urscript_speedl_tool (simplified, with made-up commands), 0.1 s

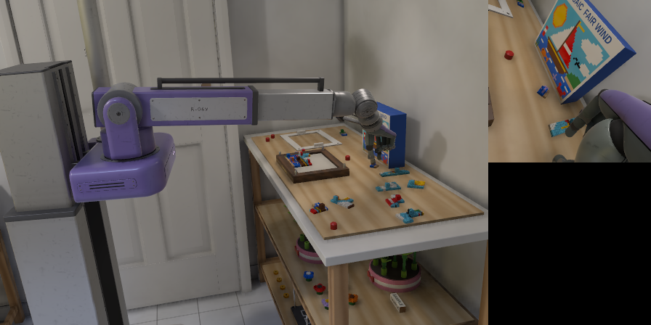R 386 495 1386, -1 100 -1, 69 1 72, 11, tips 15 27 122, 15 69 122, 7 36 87, -9 31 78, -18 32 70. Base. Camera 582, -3 33 95, 100 8 0

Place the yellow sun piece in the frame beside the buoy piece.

speedl(in_tool([-0.245, 0.002, 0.017, -0.04, 0.01, -0.66]), a=5)
rq_move(223)
set_thumb([0.000, 0.000, 0.000])
set_index([0.000, 0.000, 0.000])
set_middle([0.000, 0.000, 0.000])
set_ring([0.000, 0.000, 0.000])
set_little([0.000, 0.000, 0.000])
set_base([0.000, 0.000, 0.00])
